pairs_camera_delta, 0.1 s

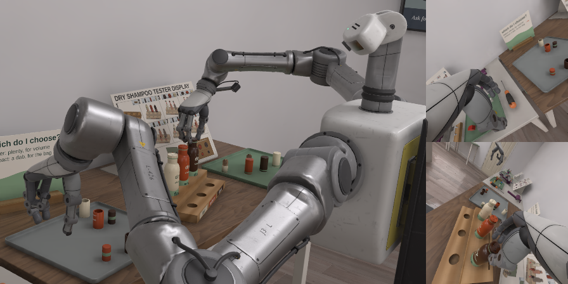R -62 -14 1747, -9 96 27, -64 16 -75, 33, tips 14 25 134, 26 75 136, 6 74 135, -11 46 61. L -285 141 1023, -8 96 28, 82 22 -53, 57, tips 13 -14 134, 26 -87 135, 7 -87 135, -11 -43 71. Base. Camera 1497, 7 -96 -28

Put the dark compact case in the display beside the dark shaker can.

R: position x=+2 y=-18 z=-5 grip=+9 thumb thumb_x=-1 thumb_y=-3 thumb_z=+0 index index_x=-1 index_y=+4 index_z=-1 middle middle_x=+0 middle_y=+5 middle_z=+0 ring ring_x=+0 ring_y=-1 ring_z=+6 | L: position x=+0 y=+0 z=+0 grip=+1 ring ring_x=+0 ring_y=+0 ring_z=+0 | base forward=+0 left=+0 turn_left=+0.0
